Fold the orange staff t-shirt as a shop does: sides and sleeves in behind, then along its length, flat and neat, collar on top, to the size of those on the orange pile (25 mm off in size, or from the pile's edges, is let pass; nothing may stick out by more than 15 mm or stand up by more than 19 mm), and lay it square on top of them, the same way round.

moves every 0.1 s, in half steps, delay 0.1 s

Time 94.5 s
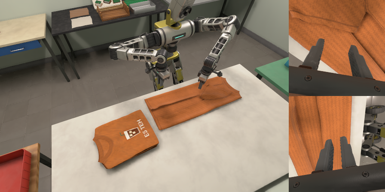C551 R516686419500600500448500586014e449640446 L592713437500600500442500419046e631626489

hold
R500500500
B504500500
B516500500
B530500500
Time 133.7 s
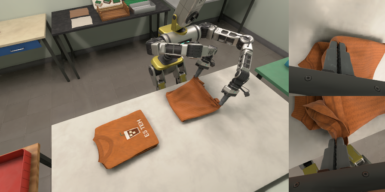C551 R590717464460585465420449469002e565641437 L616717397459585465420449469003e664657483

R511514496e504536494 L505514509501500502500
R513512494499500503500e502534495 L504514511499500503500
R512510492e500534494 L502510512499500503500
R513508487499500503500e501530496 L501508515499500504500
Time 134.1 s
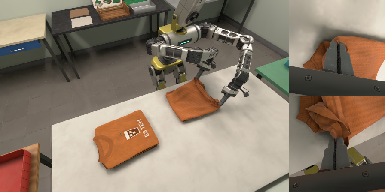C551 R592719463458584465421447469002e566649436 L617720399459584465421448469003e665658485

R512508485499500503500e502522499 L500508517
R510506486499500503500e502516499 L500506517499500503500e511496513
R510504486e499512498 L500504517499500503500
R509502484 L497502516
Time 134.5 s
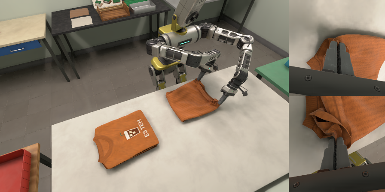C551 R595721460457583464422446469002e566652436 L617721403457583464422446469003e667658488

R509502484 L497504516
R508502487 L494502515
R506502487 L496500512
L498500507
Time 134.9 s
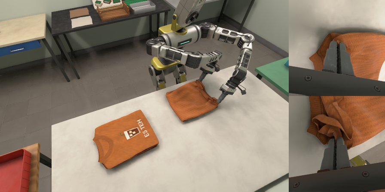C551 R596721457457583464422446469002e565653435 L616721406456582464422445469003e669658489

hold
hold
hold
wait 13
R500500500500500500524 L501500502500500500523
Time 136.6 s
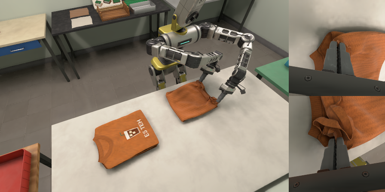C551 R597722456457583464422446469002e565653435 L616721407456582464422445469003e669658490

hold
L500500500
hold
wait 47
R504496501501500497500 L504496501501500496500
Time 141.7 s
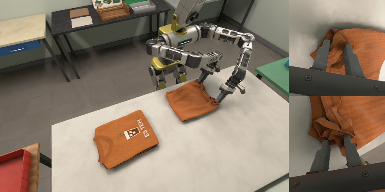C551 R597722456457583464422446469026e565653435 L616721407456582464422445469026e669658490

R508492504504500492500 L510492503503500490500
R510488505504500488500 L510488505504500488500
R512484504504500486500 L510484505506500487500
R515482506506500485500 L515482506507500485500
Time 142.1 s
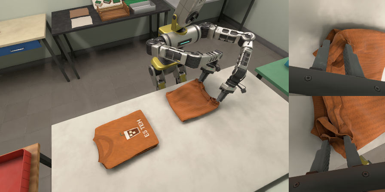C551 R598720457462586466418452468026e564651433 L618720407462586466418452468026e668654489

R515482506507500483500 L515482506507500483500
R515480506508500480500 L515480506506500481500
R517478507508500480500 L515478506508500480500
R515476506508500480500 L515476506508500480500
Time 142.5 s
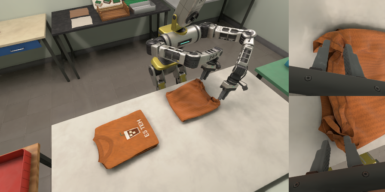C551 R602715458474592471413465466026e560648430 L621715409474592470413465466026e667647487

R510474503508500480500 L512474504508500480500e482462485
R504474501509500482500 L503474501509500482500
R497474499507500485500 L496474499509500484500
R490474495508500487500 L490474497508500487500
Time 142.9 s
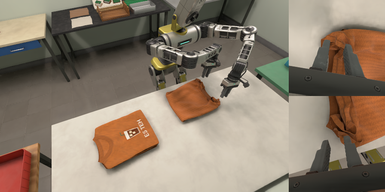C551 R603710458488596477409480464026e555645425 L622710409487596477409479464026e662640484

R483474493508500487500 L484472495508500487500
R480476490509500489500 L478474493508502487500
R477476489507500489500 L476476491507502489500
R475478490505500490500 L474478492505500490500
